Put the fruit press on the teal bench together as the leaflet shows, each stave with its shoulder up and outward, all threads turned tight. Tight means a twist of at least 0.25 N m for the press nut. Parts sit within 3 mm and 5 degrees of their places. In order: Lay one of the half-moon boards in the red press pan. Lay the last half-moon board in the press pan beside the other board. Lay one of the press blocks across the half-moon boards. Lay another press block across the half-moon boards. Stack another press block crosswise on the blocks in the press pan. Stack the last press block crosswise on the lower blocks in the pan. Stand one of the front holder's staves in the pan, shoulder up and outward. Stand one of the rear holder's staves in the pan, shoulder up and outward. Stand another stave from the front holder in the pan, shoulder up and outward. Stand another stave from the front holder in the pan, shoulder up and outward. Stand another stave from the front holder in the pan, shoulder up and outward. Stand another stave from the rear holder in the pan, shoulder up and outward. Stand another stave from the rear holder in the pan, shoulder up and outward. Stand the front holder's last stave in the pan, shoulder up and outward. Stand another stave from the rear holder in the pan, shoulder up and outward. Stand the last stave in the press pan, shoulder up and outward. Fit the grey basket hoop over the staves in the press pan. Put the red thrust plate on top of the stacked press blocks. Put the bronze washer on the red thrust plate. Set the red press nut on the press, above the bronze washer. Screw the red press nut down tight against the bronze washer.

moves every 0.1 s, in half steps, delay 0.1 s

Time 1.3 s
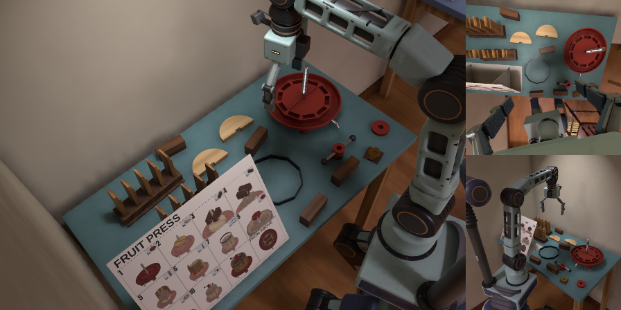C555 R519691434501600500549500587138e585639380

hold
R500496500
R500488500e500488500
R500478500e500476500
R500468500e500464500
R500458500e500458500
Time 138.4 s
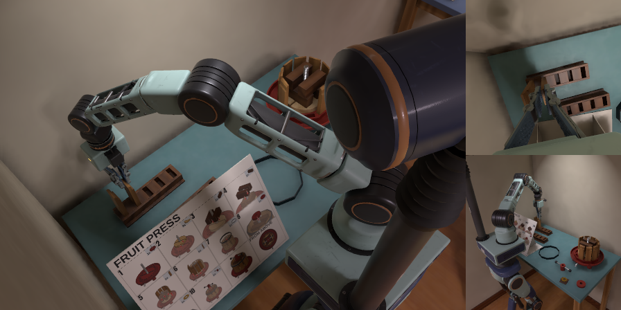C555 R408747408500600500572500570008e481637382

R500448500
R502420501
R509408503500504500500
R527408514500512500500
R551418524498522499500
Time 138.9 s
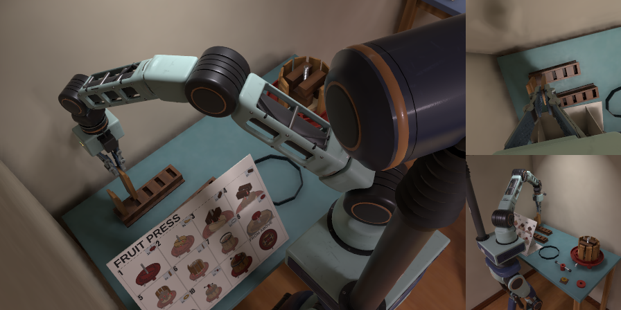C555 R409729408499600500573500568008e486629381

R578442538498536499500
R600470548499546497500
R613492552499552497500
R617502554501552498500
R617508554501552498500
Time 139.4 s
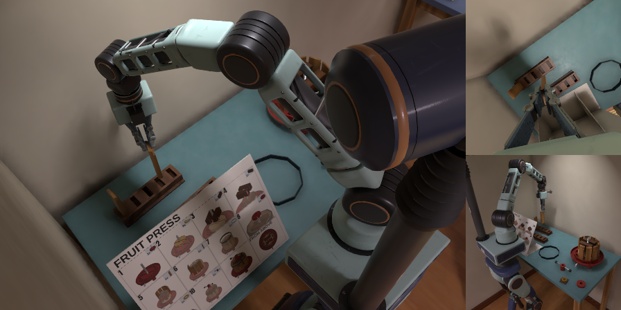C555 R434719420499600500594501535008e501613381

R617508554501554498500
R615508553499552497500
R616508556499552497500
R618508556501552498500
R615508553501552498500
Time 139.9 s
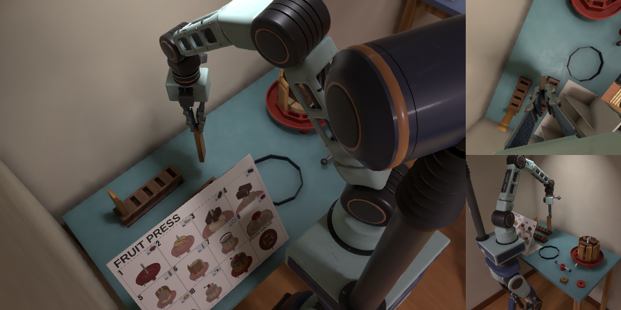C555 R465721434499600500599500486008e515604382

R615508553501552498500
R618508556501554498500
R619508554501552498500
R615508553500552500500
R615508553500552500500
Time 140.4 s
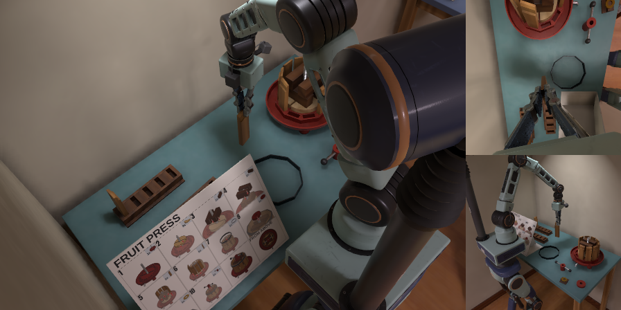C555 R497723449500600500581500441008e524600385

R615508553499552497500
R615508553501550498500
R617508554501552498500
R617508552501552498500
R615510553501552498500e507522547
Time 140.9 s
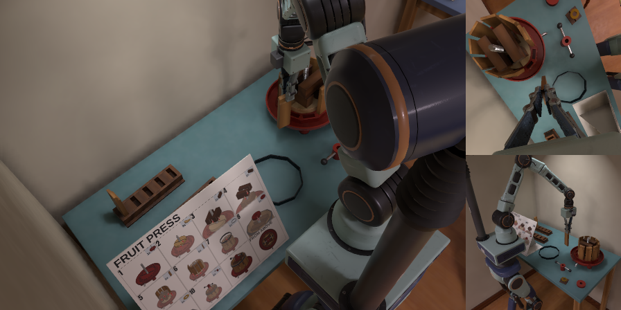C555 R528725463500600499543499410008e530602393

R595518555501544498500
R571526552501534498500
R536530542503518499500
R510528531
R497518516
